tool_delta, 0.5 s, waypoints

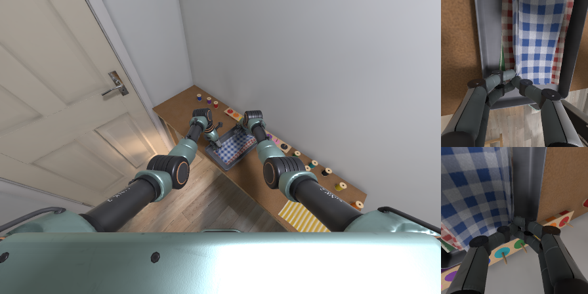R 132 699 595, -8 89 45, -59 -41 69, 0, tips 0 -3 143, 12 6 145, -12 4 144. L -18 698 470, 27 96 -6, 63 -22 -74, 0, tips 0 4 142, 12 -7 145, -12 -5 144. Base. Head 0 56. Camera 744, 0 83 56, 100 0 0

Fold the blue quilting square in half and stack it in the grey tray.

R501501505499499501500t500517490i500484492m500488494 L499495503502500500500t500484491i500514494m500513493 B500500500
